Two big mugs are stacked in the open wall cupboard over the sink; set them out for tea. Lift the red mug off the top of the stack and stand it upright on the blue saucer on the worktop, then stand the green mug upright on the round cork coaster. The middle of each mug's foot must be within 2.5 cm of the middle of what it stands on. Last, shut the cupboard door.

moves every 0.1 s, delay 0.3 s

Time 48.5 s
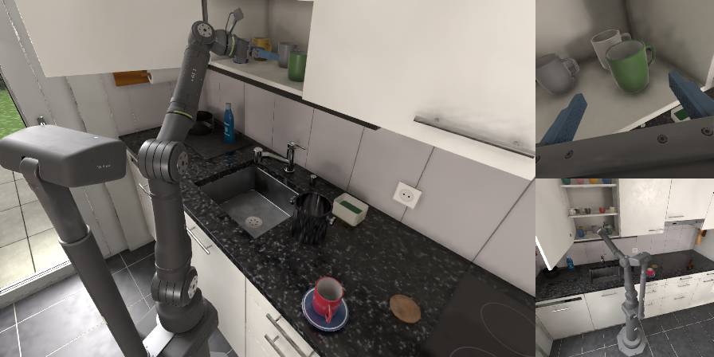C533 R506536501590521539540500408110

R533510511500501500500
R529508509500501500500
R523506508
R519504507
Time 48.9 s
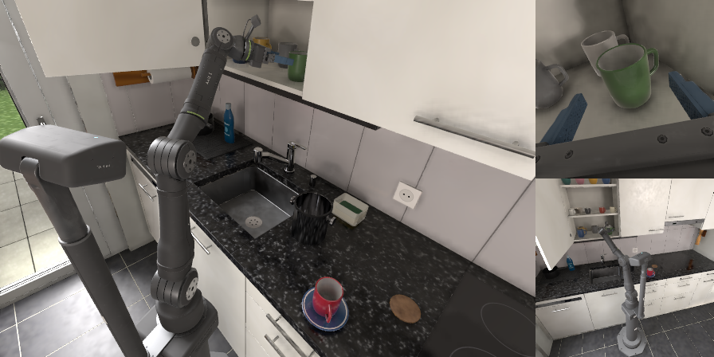C533 R522541507591521537538500407110

R514503505
R511502503
R506502503
R502501501
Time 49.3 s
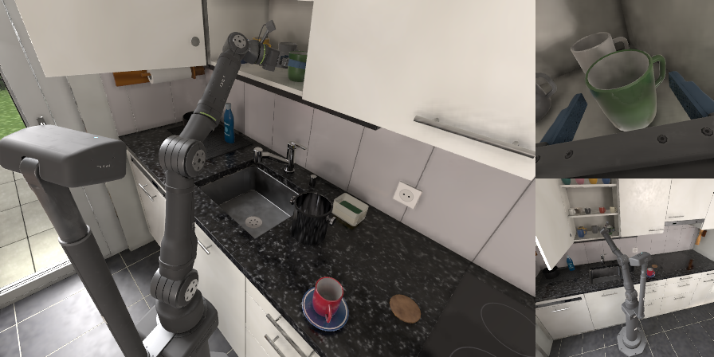C533 R531543510591521536537500407110

hold
R500500500500500500460
R500500500500500500460
R500500500500500500460
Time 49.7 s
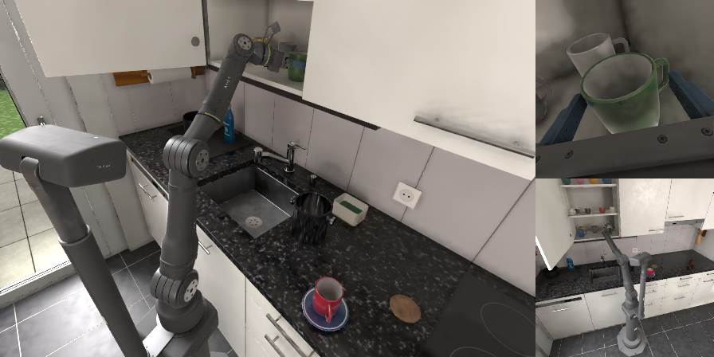C533 R534544511591521536537500407110

R500500500500500500460
R500500500500500500460
R500500500500500500490
R500500500500500500490
